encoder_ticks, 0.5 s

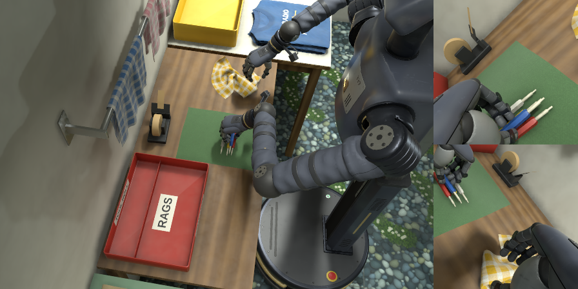R joints -40 69 0 119 40 -28 19, 345 -356 882, 0 0 -100, 93 36 0, 37, tips 14 21 125, 21 72 126, 4 73 126, -12 74 122, -28 76 109. L joints 46 1 -100 81 9 -72 89, 419 -123 810, 0 0 -100, -98 20 0, 10, tips 15 -32 125, 21 -57 126, 3 -56 125, -13 -51 122, -28 -53 109. Torso joints 825. Base. Camera 427 765 2099, 3 -54 -84, -99 -10 3
1589,2837,2044,3406,2503,1728,2262,37,14,21,125,21,72,126,4,73,126,-12,74,122,-28,76,109,2572,2060,910,2974,2146,1233,3066,10,15,-32,125,21,-57,126,3,-56,125,-13,-51,122,-28,-53,109,825,0,0,2048

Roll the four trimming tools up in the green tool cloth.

1589,2837,2044,3406,2502,1727,2262,37,15,21,125,21,73,126,4,73,126,-12,74,122,-27,76,109,2572,2061,910,2974,2146,1233,3066,21,15,-28,125,21,-64,125,3,-64,125,-13,-63,121,-28,-67,109,825,0,0,2048
